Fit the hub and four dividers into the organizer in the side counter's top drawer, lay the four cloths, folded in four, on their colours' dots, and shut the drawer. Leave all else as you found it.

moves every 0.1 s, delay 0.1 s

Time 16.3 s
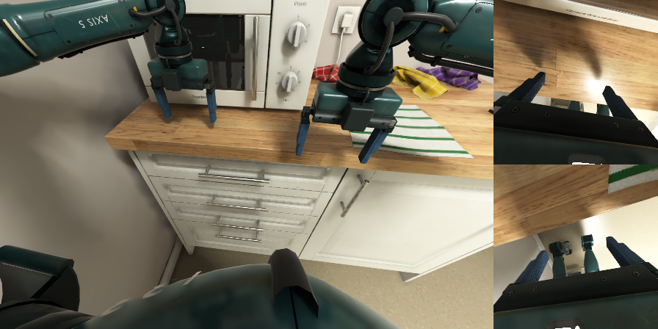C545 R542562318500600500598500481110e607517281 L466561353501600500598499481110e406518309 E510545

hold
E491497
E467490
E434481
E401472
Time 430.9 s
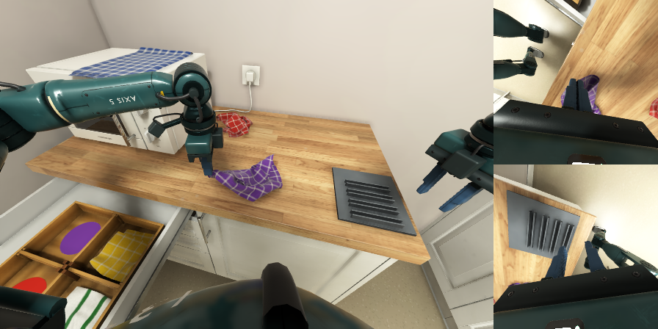C542 R595576307500600500529500404035e633531243 L479579334500600500496500600001e407531310 E508542

L514463502
L514463502500500499500
L516463503500500497500
L518464504501500494500
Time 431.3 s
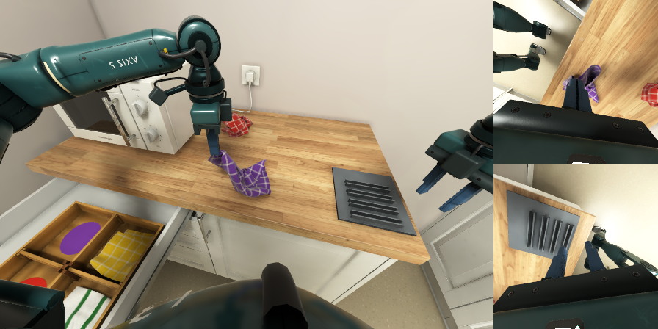C542 R595577307500600500529500404035e633531243 L484565335501600500495500600001e412526311 E508542

L520465505502500492500
L521466505502500492500
L521465505502500491500
L521465504502501491500
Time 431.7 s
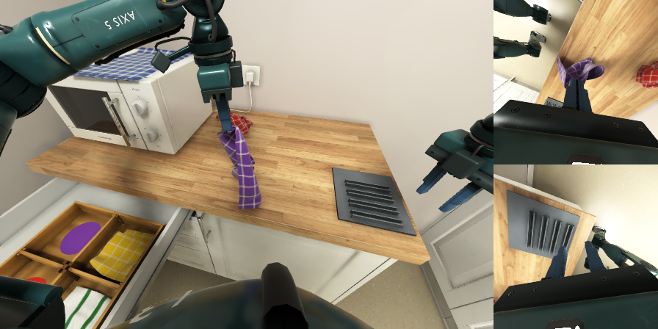C542 R595576307500600500529500404035e634531243 L493550337512599502496499600001e417520312 E508542

L521465505502500491500
L522465505502500491500e513485499
L521465505502500490500e512485498
L519467505502500491500
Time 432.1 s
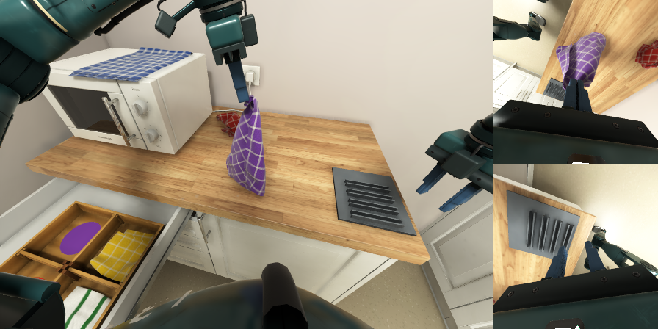C542 R595577307500600500529500404035e633531243 L502535339525597504495497600001e423514312 E508542

L515474504501500493500
L510483503501500496500
L505492501
L501498500500500499500
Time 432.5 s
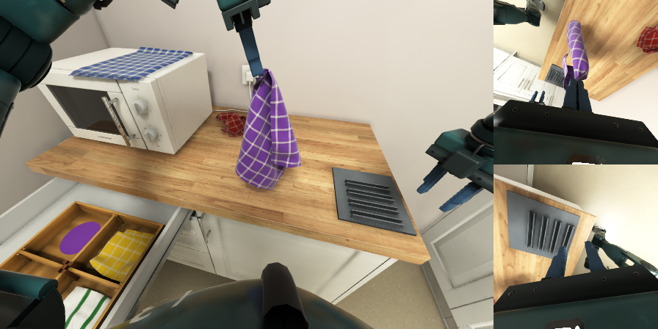C542 R595576307500600500529500404035e633531243 L507525340533594506495496600001e428510312 E508542

hold
hold
hold
hold
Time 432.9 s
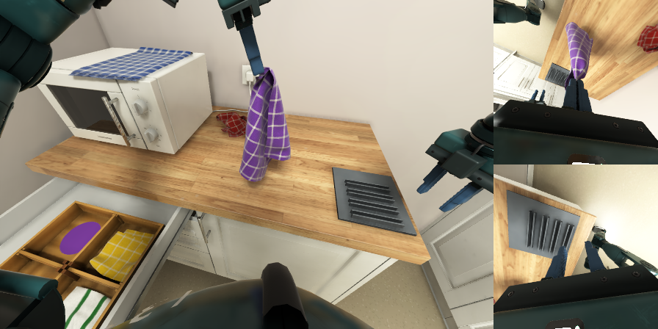C542 R595576307500600500529500404035e633531243 L507525340534594505495496600001e427510312 E508542

L500500500
hold
hold
hold
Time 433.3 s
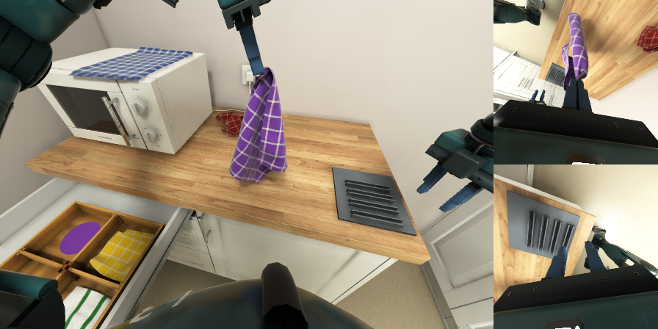C542 R595576307500600500529500404035e633531243 L507525340534594505495496600001e427510312 E508542

hold
hold
hold
hold
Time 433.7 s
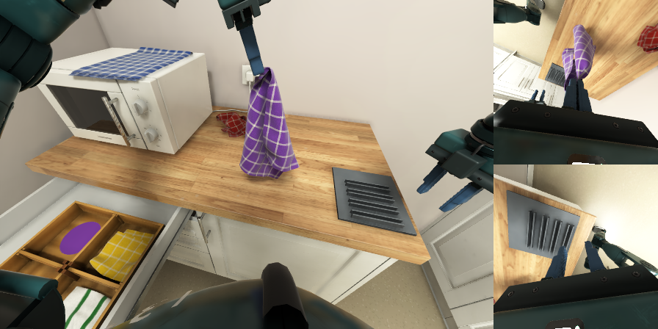C542 R595576307500600500529500404035e633531243 L507525340534594505495496600001e427510312 E508542

hold
hold
hold
hold
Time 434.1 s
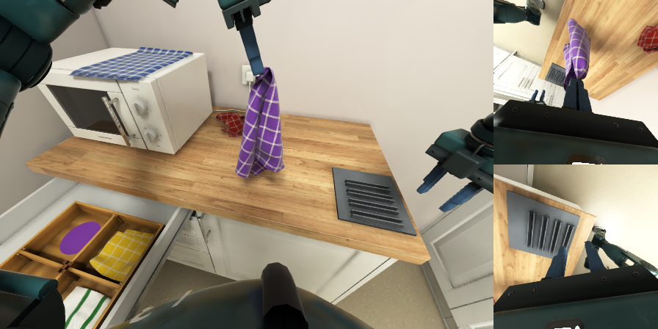C542 R595576307500600500529500404035e633531243 L507525340534594505495496600001e427510312 E508542

hold
hold
hold
hold
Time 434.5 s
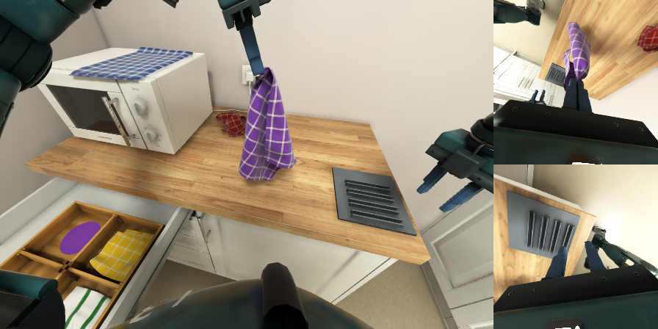C542 R595576307500600500529500404035e633531243 L507525340534594505495496600001e427510312 E508542

hold
hold
hold
hold
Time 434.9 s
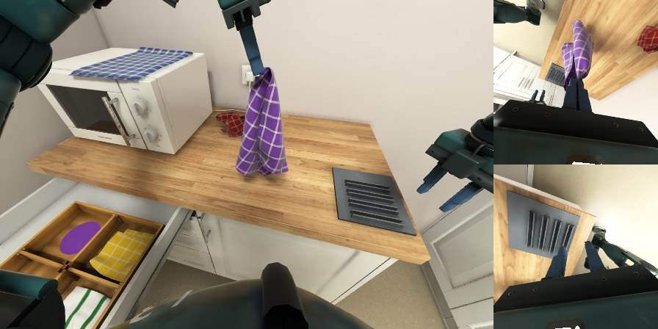C542 R595576307500600500529500404035e633531243 L507525340534594505495496600001e427510312 E508542

hold
hold
hold
hold
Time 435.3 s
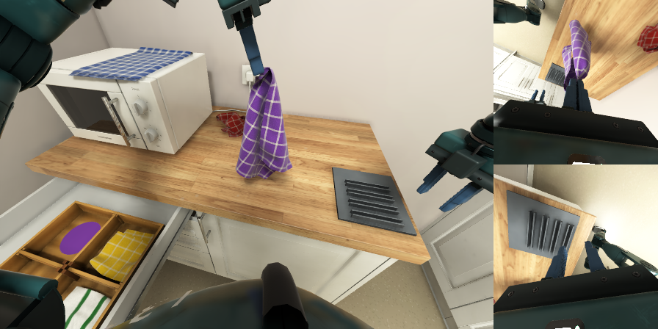C542 R595576307500600500529500404035e633531243 L507525340534594505495496600001e427510312 E508542

hold
hold
hold
hold
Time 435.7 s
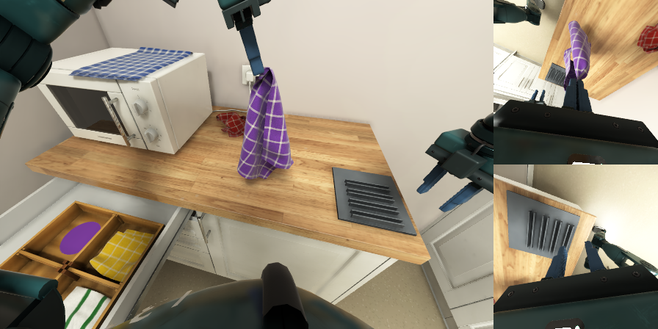C542 R595576307500600500529500404035e633531243 L507525340534594505495496600001e427510312 E508542

hold
hold
hold
hold
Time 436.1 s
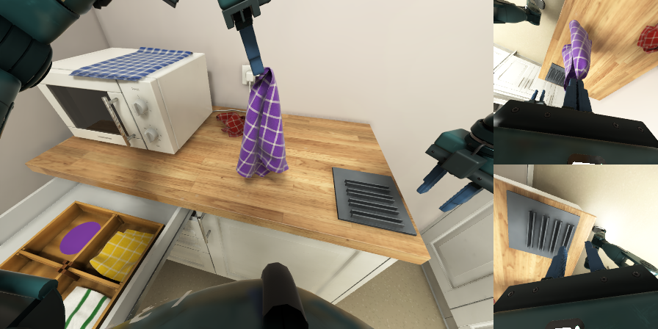C542 R595576307500600500529500404035e633531243 L507525340534594505495496600001e427510312 E508542

hold
hold
hold
hold
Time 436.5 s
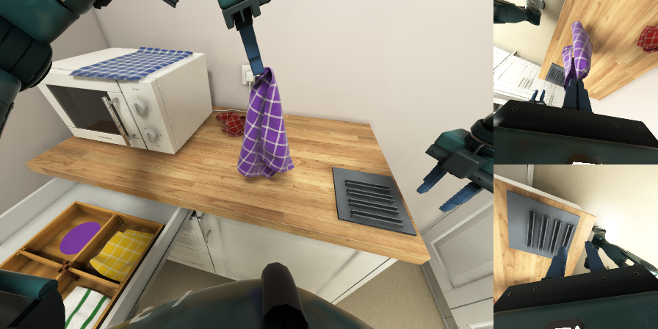C542 R595576307500600500529500404035e633531243 L507525340534594505495496600001e427510312 E508542

hold
hold
hold
hold
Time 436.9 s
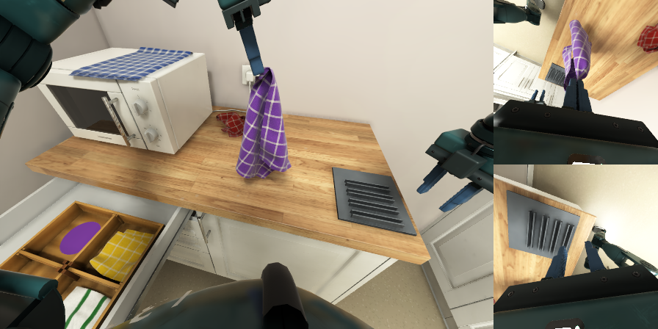C542 R595576307500600500529500404035e633531243 L507525340534594505495496600001e427510312 E508542

hold
hold
hold
hold
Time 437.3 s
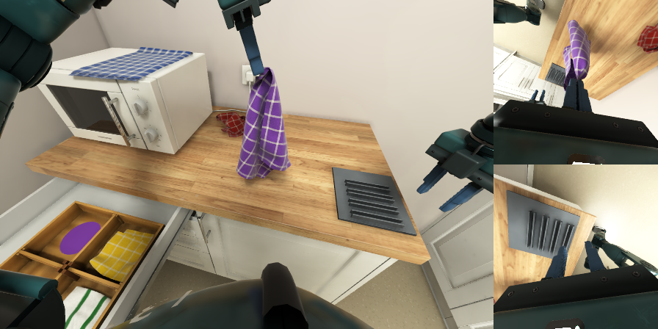C542 R595576307500600500529500404035e633531243 L507525340534594505495496600001e427510312 E508542

hold
hold
hold
hold
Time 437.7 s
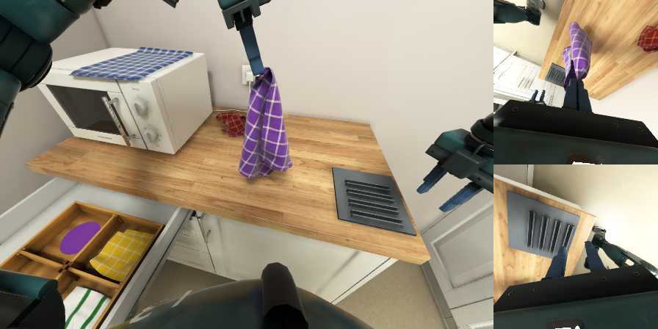C542 R595576307500600500529500404035e633531243 L507525340534594505495496600001e427510312 E508542

hold
hold
hold
hold
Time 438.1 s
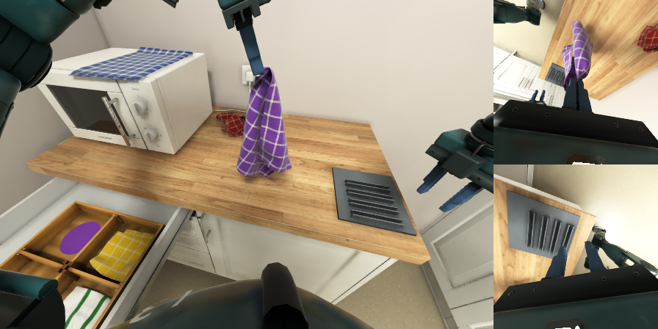C542 R595576307500600500529500404035e633531243 L507525340534594505495496600001e427510312 E508542

hold
hold
hold
hold
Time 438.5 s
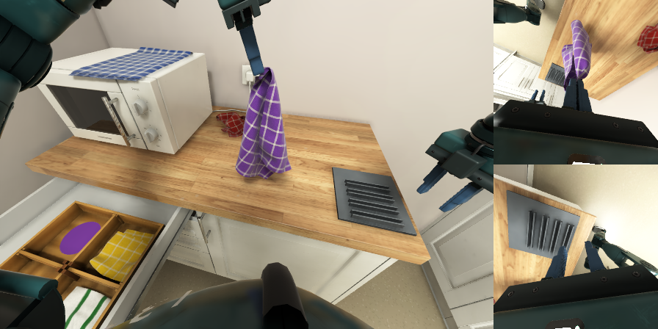C542 R595576307500600500529500404035e633531243 L507525340534594505495496600001e427510312 E508542

hold
hold
hold
hold
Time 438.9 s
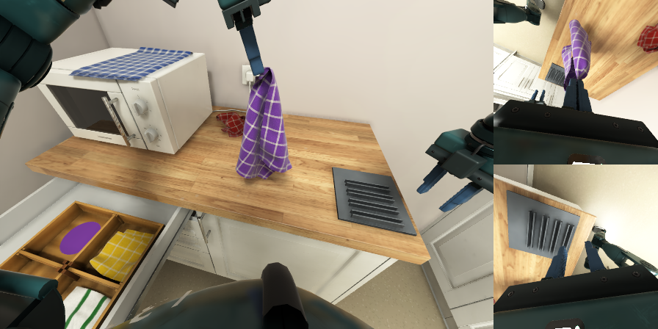C542 R595576307500600500529500404035e633531243 L507525340534594505495496600001e427510312 E508542

hold
hold
hold
hold
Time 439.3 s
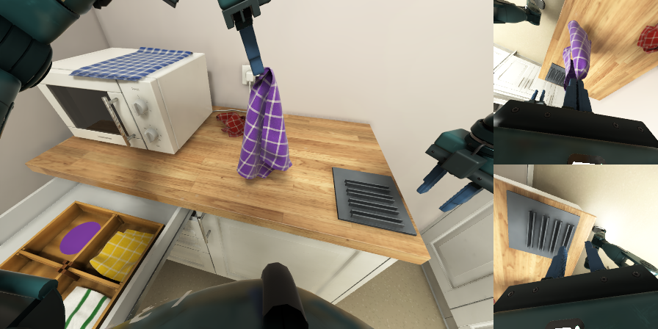C542 R595576307500600500529500404035e633531243 L507525340534594505495496600001e427510312 E508542

hold
hold
hold
hold
hold
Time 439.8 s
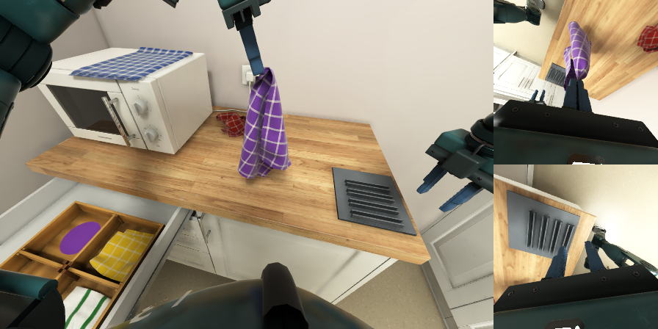C542 R595576307500600500529500404035e633531243 L507525340534594505495496600001e427510312 E508542

hold
hold
hold
hold
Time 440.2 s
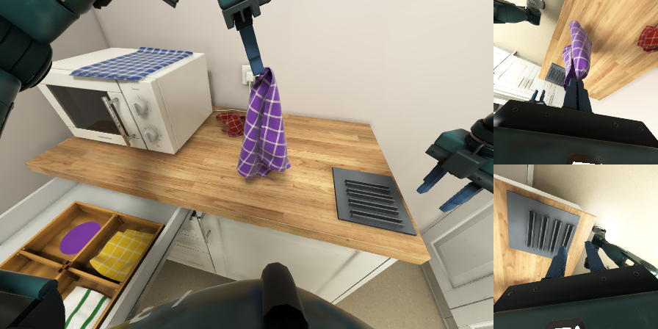C542 R595576307500600500529500404035e633531243 L507525340534594505495496600001e427510312 E508542

hold
hold
hold
hold
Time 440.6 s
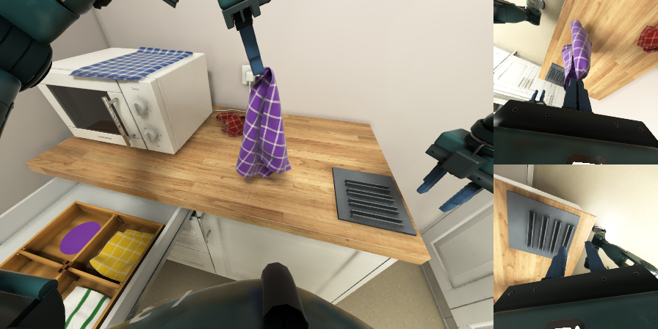C542 R595576307500600500529500404035e633531243 L507525340534594505495496600001e427510312 E508542

hold
hold
hold
hold
hold
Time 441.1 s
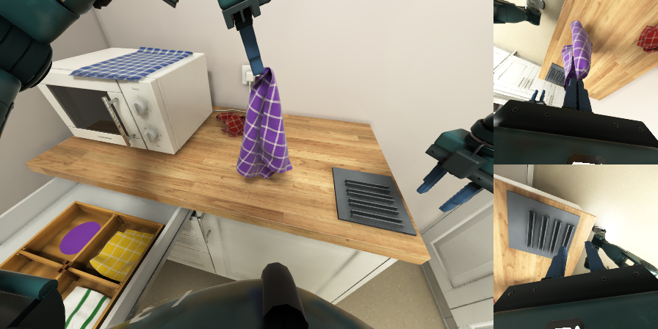C542 R595576307500600500529500404035e633531243 L507525340534594505495496600001e427510312 E508542

hold
hold
hold
hold
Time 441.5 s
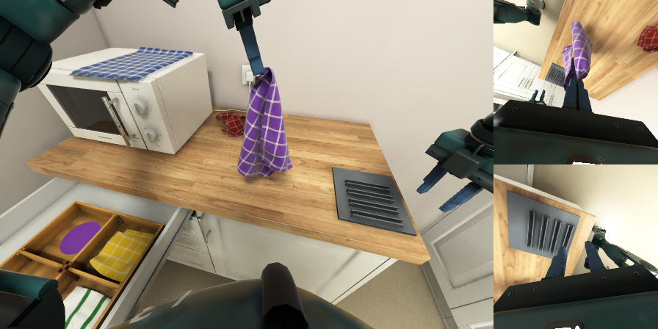C542 R595576307500600500529500404035e633531243 L507525340534594505495496600001e427510312 E508542

hold
hold
hold
hold
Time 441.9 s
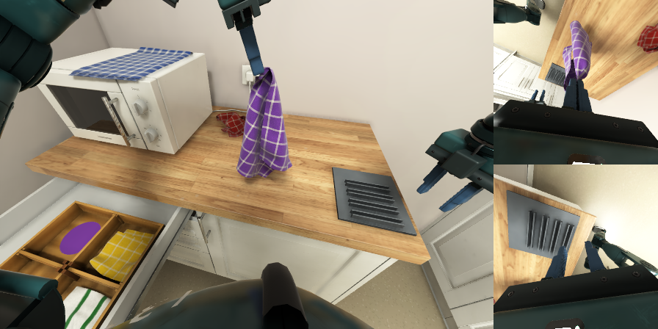C542 R595576307500600500529500404035e633531243 L507525340534594505495496600001e427510312 E508542

hold
hold
hold
hold
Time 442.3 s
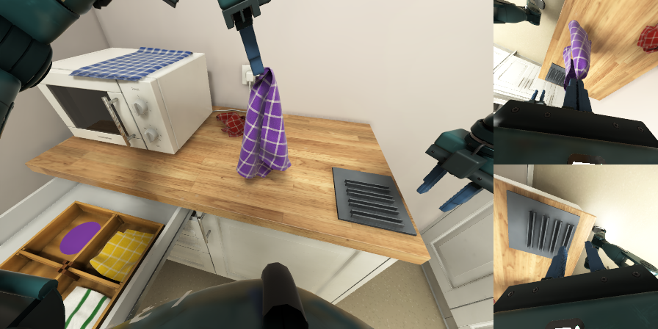C542 R595576307500600500529500404035e633531243 L507525340534594505495496600001e427510312 E508542

R495499504499501504500 L500500500500502500500
R488499509499502507500 L500500500501504500500
R482499514498503511500 L500500500501505500500
R478498516497504514500 L500500500500506500500
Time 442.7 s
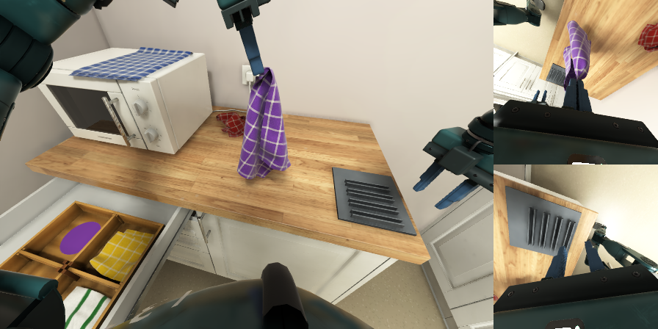C542 R593576309495600499527501404035e633530245 L507525340534594505498495600001e427510312 E508542

R477497517497504515500 L501499500500507500500
R476497518497504516500 L501499500501508500500
R476497518497504516500 L500499500501508500500
R477497518497505515500 L500500500500507500500
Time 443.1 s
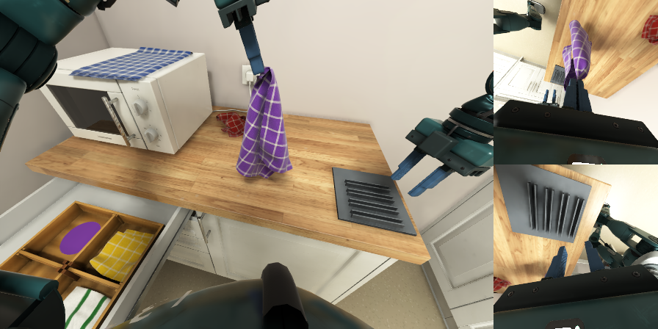C542 R582575317471595495521502402035e630531253 L507525340534594502509494599001e428511312 E508542

R477497519497505515500e494500515 L500500500500507500500
R477496519498504516500 L500499500501508500500
R476496518498504516500 L500499500501508500500
R476496518497504516500 L500500500500507500500
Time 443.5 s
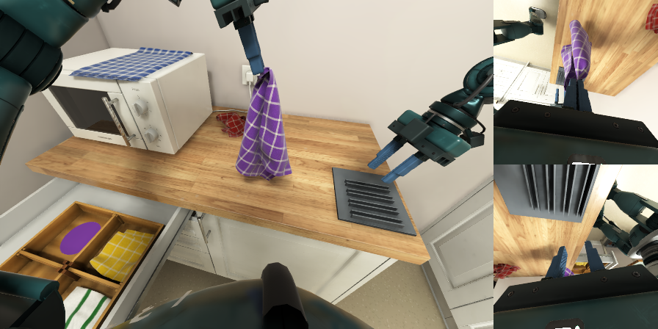C542 R572574325450586494514501401035e628532260 L507525340535594499520494598001e429512313 E508542

R476497518497504516500 L500500500500507500500
R476499517498504515503 L500500500500507500500
R475501516499505516500 L500500500501508500500
R475503516500505516500 L500499500501507500500
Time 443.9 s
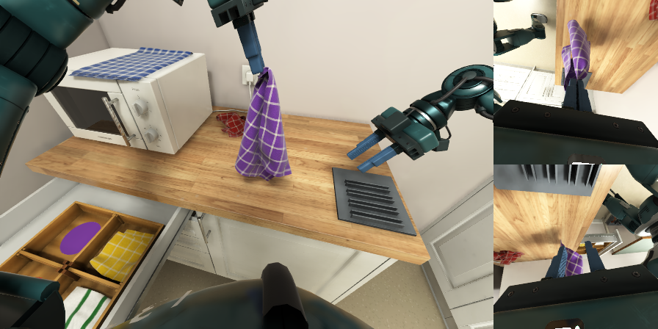C542 R563573331433574494509500400038e626535264 L507525340534594496529493595001e430512313 E508542

R474503516500504516500 L500499500501507500500
R474503516500504516500 L500499500500507500500
R474502516500504516500e493513511 L500500500500508500500
R475502515500504516500 L500499500500508500500
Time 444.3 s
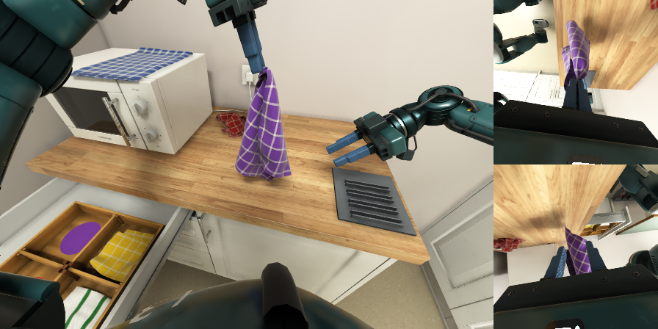C542 R552574338418557499502501400038e623541269 L507524340534594493539492592001e432512314 E508542

R475502516500504516500 L499499500501507500500
R476502516500504516500 L500499500501507500500
R476502516500504516500 L500500500501507500500e502497500
R476502515500504515500 L500500500500507500500
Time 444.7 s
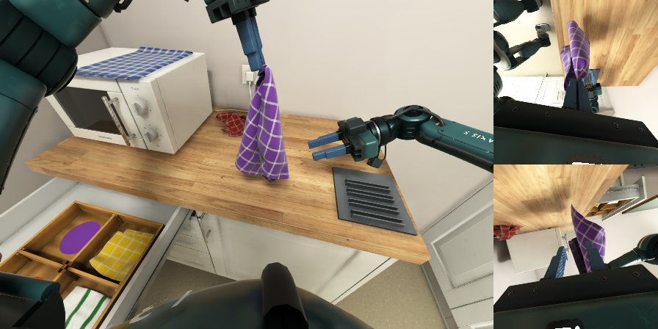C542 R541574346406533504496501400038e618551275 L507524340533594490550491586001e433512314 E508542

R481502512500503512500 L500500500500506500500e500494498
R487501509500502509500 L500500500500505500500
R494500505501502505500
hold
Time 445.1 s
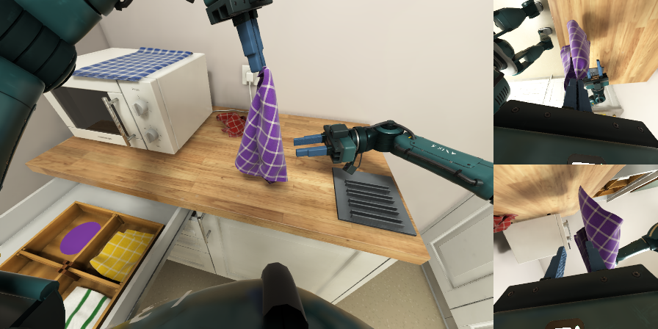C542 R533576351402518508492500400038e614557277 L507524340532594488557491582001e434511313 E508542

R500500499500500500500
hold
hold
hold
hold
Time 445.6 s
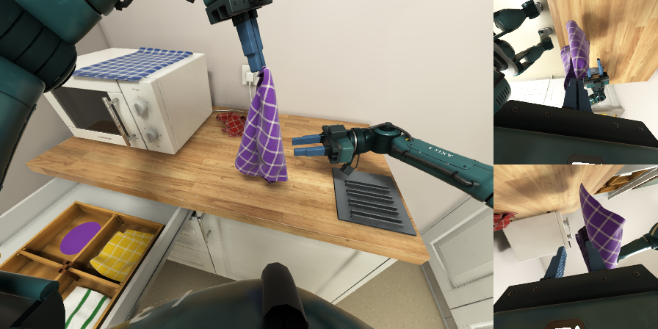C542 R533576351402517508492500400038e615557277 L507524340532594488557491582001e434511313 E508542

hold
hold
R495499501
R489499501
R482498501
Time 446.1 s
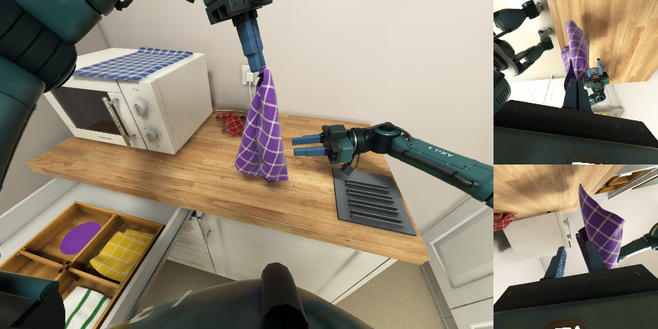C542 R532575351402517508492500400038e614557278 L507524340532594488557491582001e434511313 E508542

R479498502500500500497
R477498502
R477498502
R477499501
